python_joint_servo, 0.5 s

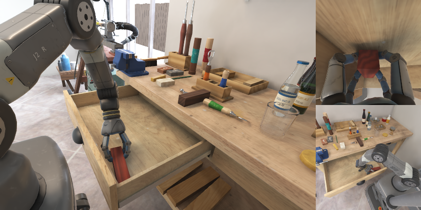R joints -42 56 99 -24 57 119, 283 132 751, -13 -57 -81, 55 -72 42, 51, tips 0 -32 122, 33 0 122, 0 33 122, -32 0 123. Torso joints 175. Camera 132 -266 1177, 54 70 -47, 81 -58 7
arm.servo_j([-0.727, 0.986, 1.727, -0.413, 0.994, 2.079])
arm.gripper.move(0.051)
arm.move_thumb(0.000, -0.032, 0.122)
arm.move_index(0.033, 0.000, 0.122)
arm.move_middle(0.000, 0.033, 0.122)
arm.move_ring(-0.032, 0.000, 0.123)
torso.move(0.175)

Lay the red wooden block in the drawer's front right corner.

arm.servo_j([-0.729, 0.991, 1.723, -0.413, 0.995, 2.080])
arm.gripper.move(0.061)
arm.move_thumb(0.000, -0.036, 0.122)
arm.move_index(0.037, 0.000, 0.122)
arm.move_middle(0.000, 0.037, 0.123)
arm.move_ring(-0.036, 0.000, 0.123)
